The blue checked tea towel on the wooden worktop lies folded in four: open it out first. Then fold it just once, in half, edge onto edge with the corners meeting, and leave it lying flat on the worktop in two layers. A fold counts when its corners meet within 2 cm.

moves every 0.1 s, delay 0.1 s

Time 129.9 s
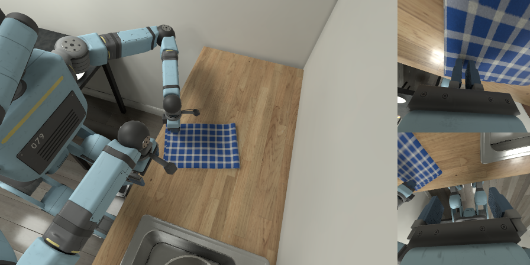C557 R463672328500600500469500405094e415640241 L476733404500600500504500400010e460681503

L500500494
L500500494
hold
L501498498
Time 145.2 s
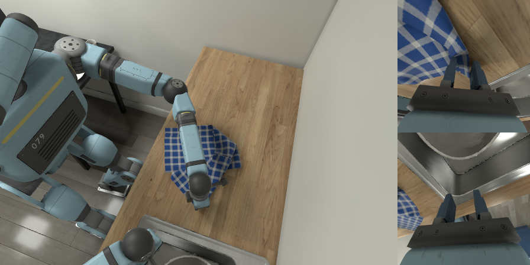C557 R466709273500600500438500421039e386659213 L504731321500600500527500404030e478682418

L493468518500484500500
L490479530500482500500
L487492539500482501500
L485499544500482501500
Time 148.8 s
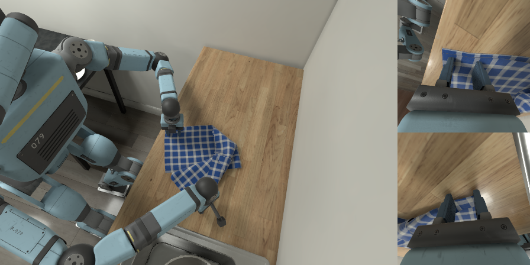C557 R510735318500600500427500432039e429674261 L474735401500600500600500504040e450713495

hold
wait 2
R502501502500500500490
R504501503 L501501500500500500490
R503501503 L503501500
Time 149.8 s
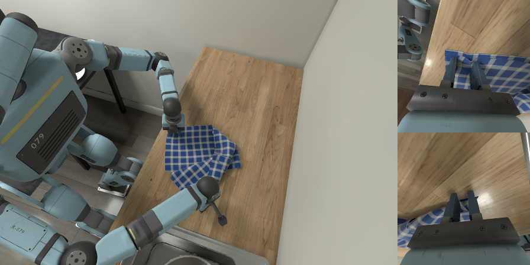C557 R511735320500600500427500431019e430674263 L476735401500600500600500504030e450713495

R505501504500500500495 L507501500500500500490
R505501504500500500495 L507501500500500500490
R505501504 L506501500500500500490
L504500500500500500494
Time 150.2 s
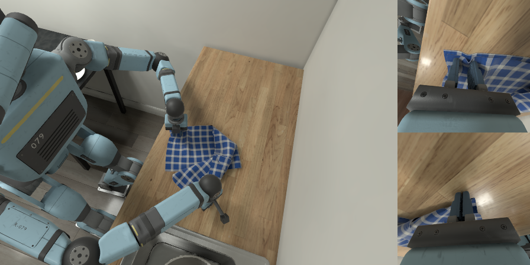C557 R513735321500600500427500431003e431674266 L479735402500600500600500504013e451713495

R501498501 L502497500500500500494
R500487500 L501487500
R500476499 L500476500
R500474499 L499473500
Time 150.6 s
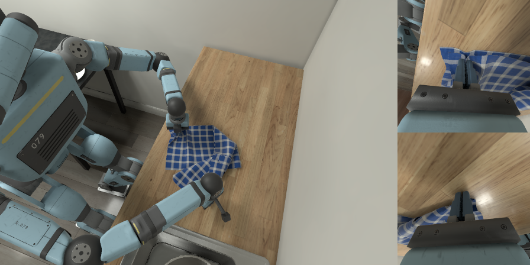C557 R514733322500600500427500431003e431673267 L480733402500600500600500504003e452712494

R500479500 L499478500
R500488501 L501489500
L501497500
hold
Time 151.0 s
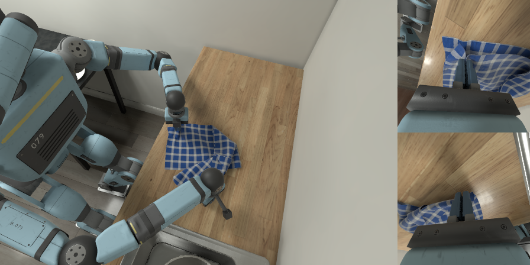C557 R514724322500600500427500431003e431669266 L480724402500600500600500504003e454710493

hold
hold
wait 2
R496489501499499499500 L501493506501505499500e504484509
R492478502498497498500 L503484514502510499500e506471517
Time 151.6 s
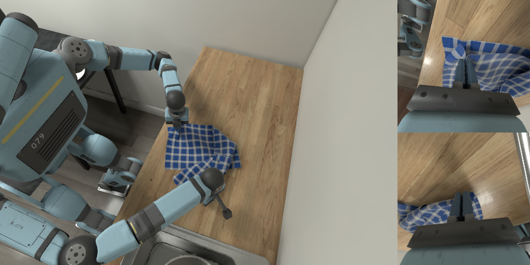C557 R513724322500600500427500431003e431669266 L480723402500600500600500503003e455710493

R490470503497495497500 L504476520502514499500e506461522
R488467503497494497500 L504473523503517498500e504455525
R487464503497494497500 L506471525503518498500e500458524
R486463504498494497500 L506470525503518498500e496462522
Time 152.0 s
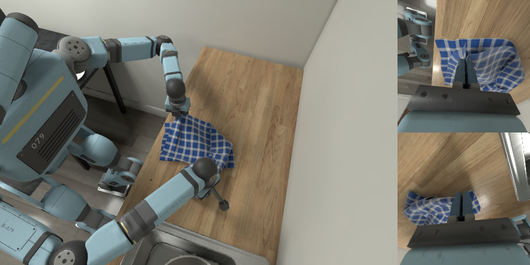C557 R509710323505600496433501426003e430662262 L482713411503600504598497480003e457694502

R486462504497494497500 L505470524503518498500e494466521
R486461504497494496500 L505471524503518498500e492473518
R485462504497494496500 L506471525503518498500
R485462504497494497500 L506471525503518498500e489477516
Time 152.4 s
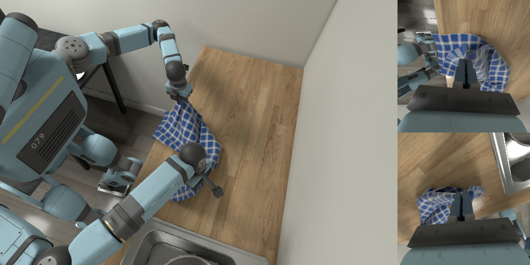C557 R502693325512599493440501420003e428652257 L484700422508599507589496454003e454679511

R484462505497493497500 L506471524504518498500e489474516
R483463506497493497500 L506471524504518498500
R482464506497494496500 L506471524503518498500
R481465506497495496500 L506471524503518498500
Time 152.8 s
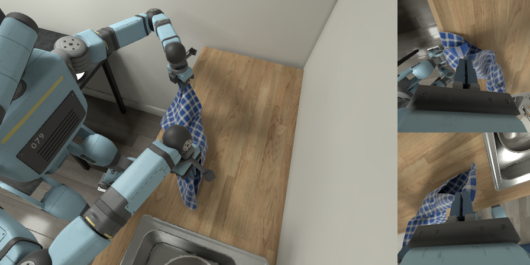C557 R495677327518598490448501414003e425642254 L486687432513599509572497431003e448669518

R479466507497495496500 L505471523503518498500
R477467508498495496500 L505471522504518498500
R476468508498495496500 L505471521504518497500
R475470508497496496500 L505471520503518497500
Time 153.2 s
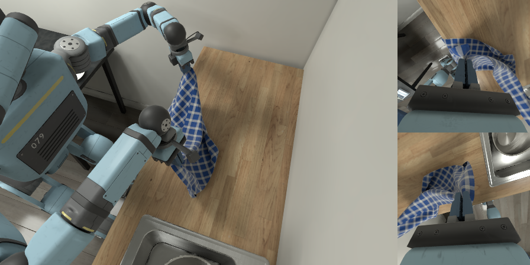C557 R485662330525596488455501411003e421633252 L488674443519598509550498414003e443665524

R474471509497496495500 L504470520502518496500
R472472510498496495500 L504469520501518495500
R471472510498497495500 L504467519501517494500
R471473510498497495500 L504467517501517493500
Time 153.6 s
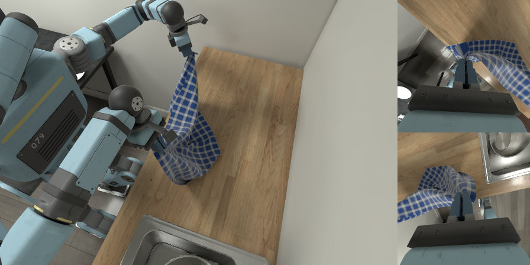C557 R473649334534593486461501408003e417625251 L490661451528596505525498403003e437661528

R471474511498496496500e490479501 L503467516500517493500
R471475511498496496500e484469502 L502467515500517493500
R469475511497496495500e480464503 L502467514500517493500
R468477511497496495500e483471503 L501469513500517493500
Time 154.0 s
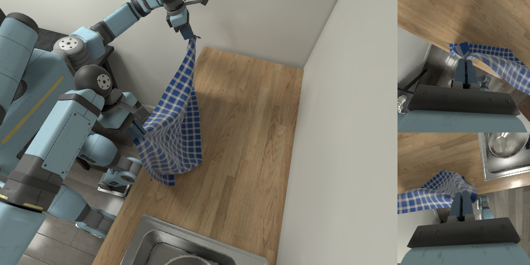C557 R460638338541590486466501406003e412615251 L491646458538592497499498400003e431659531

R466482512e489480503 L498472513500517493500
R465488512500499499500e492485504 L493475513500517493500
R465492513500499499500e489482505 L482478515500512495500
R465495513e482474507 L471480518500507497500
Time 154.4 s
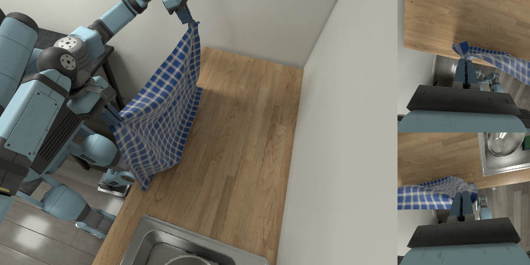C557 R445631343546588485469500405003e406604252 L489634464545588487474499404003e426657534

R467496512e484476507 L462488519
R471498510 L459496517
R477500508500500500500 L467500512
R485501505 L478501507
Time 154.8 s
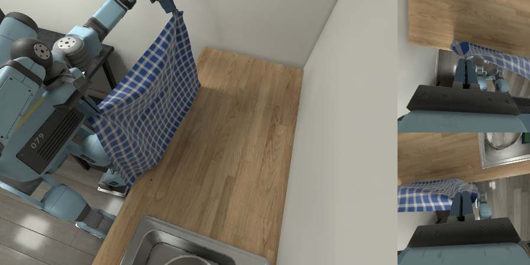C557 R431629348546587485469500405003e400595255 L472629471547587485470500405003e412656540

R493501502 L489501503
L497500501
R500500500
hold
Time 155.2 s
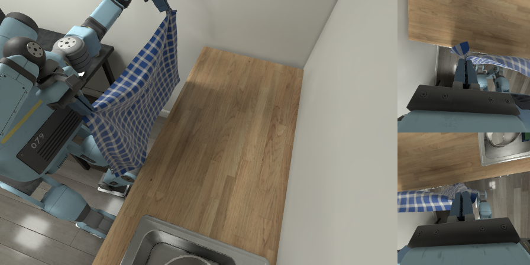C557 R428630349546587485469500405003e400594256 L468630473546587485470500405003e406656542

hold
hold
hold
R501502499 L501503500
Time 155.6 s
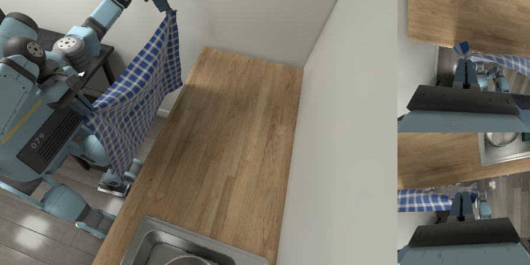C557 R428630349546587485469500405003e400594256 L468630473546587485470500405003e406656542

R504514497 L505515500
R507528495 L509530499
R510540494 L513542498
R513547492e511519493 L516548498
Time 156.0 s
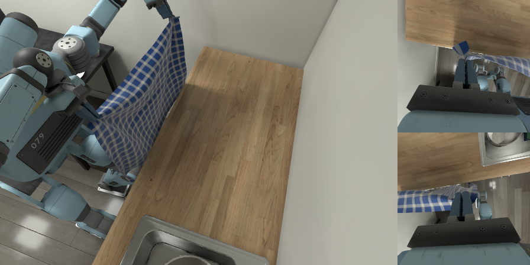C557 R430638347546587485469500405003e402597255 L471639472546588485470500405003e400656543

R518547490 L522549496
R523544489 L528546493
R530541488500499500500 L534541489500499499500
R536536486500498500500 L539537487
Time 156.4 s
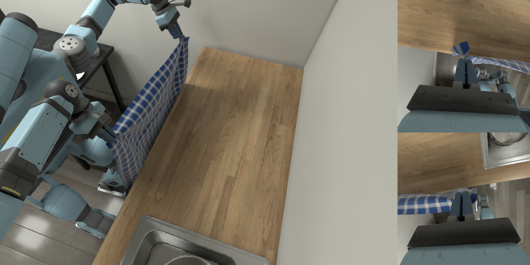C557 R439658343546587485469500405003e407607251 L481660470546588485470500405003e394654544

R538533486500498499500 L541535486500499499500
R539532486e507521493 L542533485500498499500
R540531486499499499500 L542533485
R540530486500498499500 L543533485499498499500
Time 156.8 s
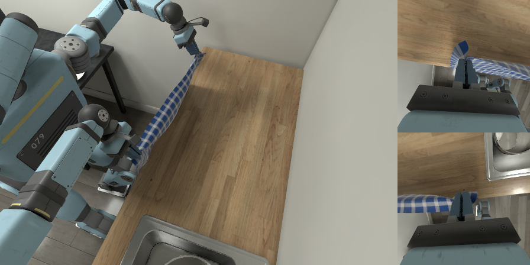C557 R456673337547587486471500404003e412618248 L499675465547587486472500404003e407656542

R540531486500498499500 L543533485
R540531486 L542533485500498499500
R540531486500499499500 L542533485e535514482
R540530486500498499500 L543533485500498499500e533514481
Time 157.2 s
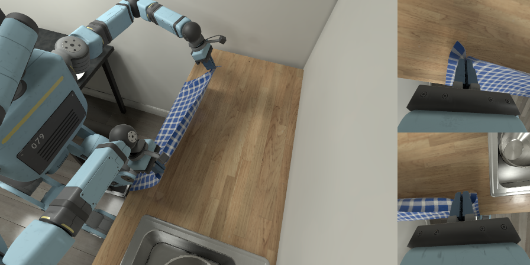C557 R474687332548587487473500404003e415628246 L518690459548587487474500403003e423663536

R541530486500498499500 L544531485e533513479
R541530486500498499500 L543531484500498499500e532516477
R541529486 L544529484500498498500e531517475
R542527486500499499500 L544529485
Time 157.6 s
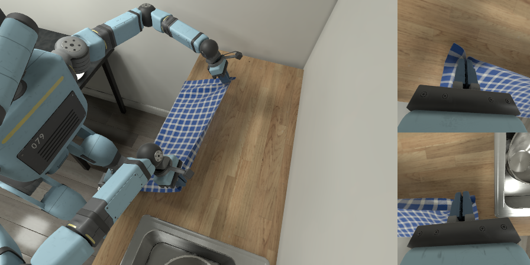C557 R491701326549586488476500403003e419638247 L537704453549586488477500403003e438669527

R541524486500498500500 L542526486499498498500
R540520486500498500500 L540522486499497497500
R539517486500498501500 L540519486499497496500
R539514487501497502500 L540517486499497496500
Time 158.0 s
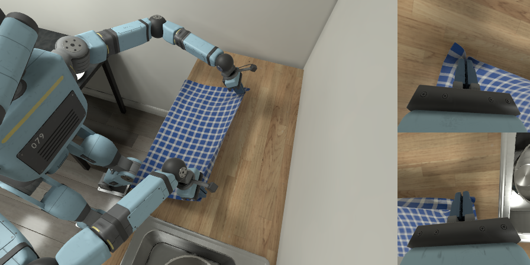C557 R509712320549587489479500402003e423647251 L555715447552585489479500402003e450676515

R539511487501497503500 L541516486500497496500e523511469
R539509486501497503500 L541516485500497496500e523508467
R539508486501497503500 L540514486499497497500
R537506488501497503500 L538514487499497497500
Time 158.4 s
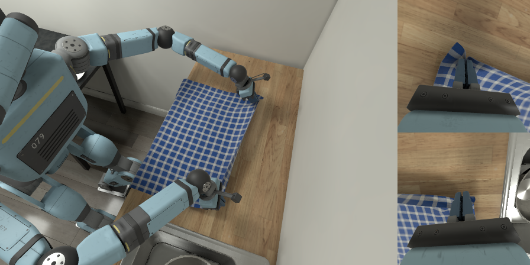C557 R526718315545589492483500401003e428654257 L572723442556582491483500401003e461681502

R530505490501498502500 L531511489499497497500
R521503492500499501517 L522507493500498498518
R510499493 L512502499500499498500
R501497494500500500537 L505499504500499499532
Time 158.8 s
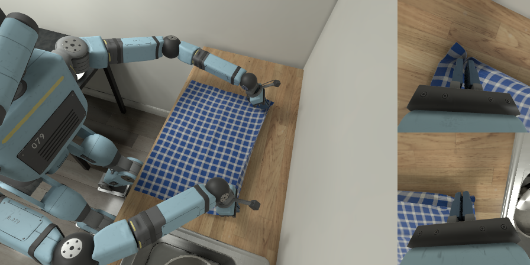C557 R538720311542591494486500401003e432660266 L584728438559580492486500401019e468685489

R497497491 L503499508
R496499490 L504499510
R498500493 L503500507
hold
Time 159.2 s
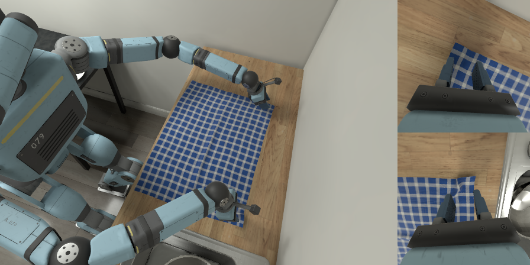C557 R536720307542591494486500401040e431660263 L586727442559580492487500401041e468685489

L500500500
hold
hold
R499498500 L499498500
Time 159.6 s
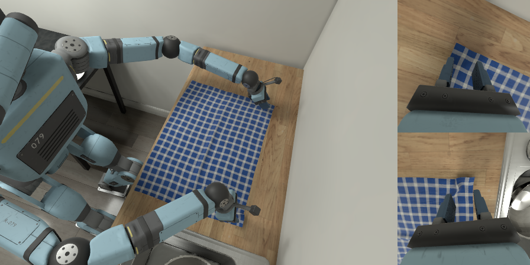C557 R536720307542591494486500401040e431659263 L586727442559580492487500401041e468685489

R493488502 L493487503
R485477505 L485475506
R473472509501500501500 L472470511500501502500e487484530
R463476512501501503500 L462474514501502505500
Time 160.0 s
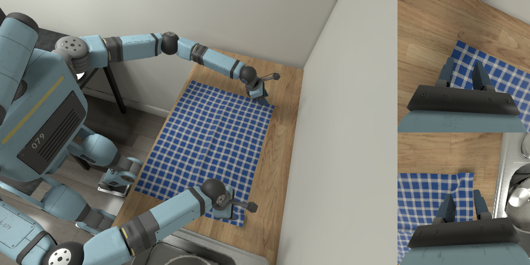C557 R532713309542591494486500401040e429656260 L581720444559580492487500401041e466683494

R456488513501503506500 L455484517502503509500
R452499514502504508500 L451494519503504512500
R451505515502504509500e489491485 L450499520503504513500
R450505515502504509500 L449500520503504513500
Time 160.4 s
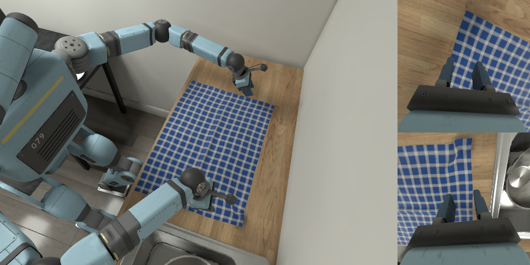C557 R512709314534594494481501402040e424649251 L561714451547588492482501402041e457677508

R449505515502504508500 L448500520503504513500
R450506515502505508500 L448499520503505513500e475487526
R450506515502505509500 L449499520503505514500
R450507515502504509500 L449500521503504514500
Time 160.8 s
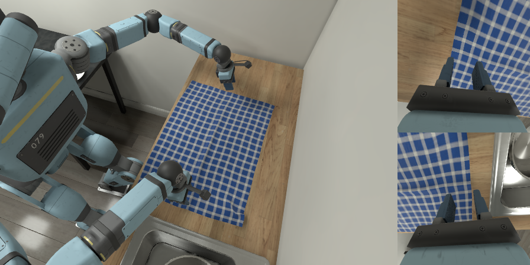C557 R490711320522597495475501403040e420647245 L538714459530595494475501403041e445673521

R450509515503504509500 L448503520504504514500
R451510515503504509500 L448505520504504514500
R452514516502502508500e497503496 L449509519503503511500
R454517516502501507500 L451514518502501508500
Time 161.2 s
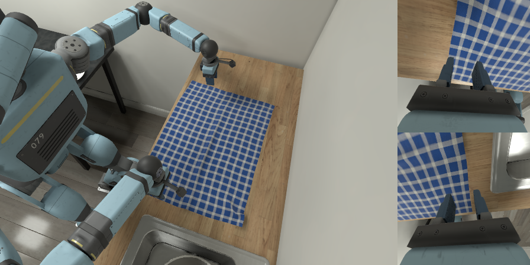C557 R469715326510599497469500405040e417648241 L515715467511599497470501405041e434668530

R458518515502500506500 L455518517501500507500
R463518513502500505500 L461518515501500506500
R472515509501500504500 L470516510501500505500
R481510506501500503500 L480511507501500503500
